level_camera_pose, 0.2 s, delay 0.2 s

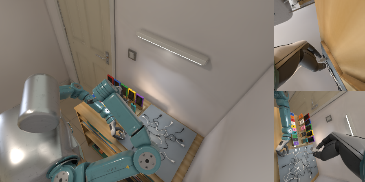R -33 581 476, 30 95 -2, 7 0 100, 2, tips 18 35 124, 18 59 125, 7 45 63. L -4 1004 509, 91 38 -17, 19 -1 98, 13, tips 15 -27 125, 15 -67 125, 6 -43 74. Base. Camera 1843, 6 71 70, 100 -9 0
R492645369530595498507500600002t500500500i500500500m500500500 L499751377591538483519499598013t500500500i500500500m500500500 B500500500

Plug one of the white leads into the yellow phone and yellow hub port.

R492645369530595498507500600000t503525490i502476489 L499751377591538483519499598001t500491500i500507500
